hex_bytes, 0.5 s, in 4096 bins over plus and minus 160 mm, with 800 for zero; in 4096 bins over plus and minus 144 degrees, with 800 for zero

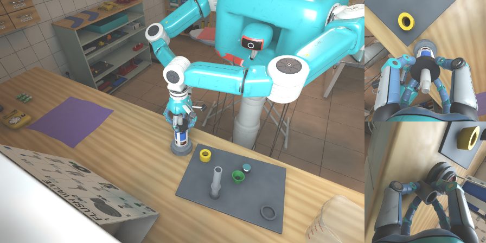R -26 650 619, -11 77 -63, -69 -52 -51, 32, tips 0 -23 121, 23 0 121, 0 23 121, -19 0 120. L -25 538 551, 0 100 0, -31 0 -95, 54, tips 0 34 123, 34 0 123, 0 -34 123, -34 0 123. Camera 677, -2 69 72, 100 3 0

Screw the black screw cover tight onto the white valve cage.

800800800800800800DCD80080080082580081080081B80D7F380080C8047FE8107FB7FE8A0B558007737C374380079F8008BD79F8C78007A0
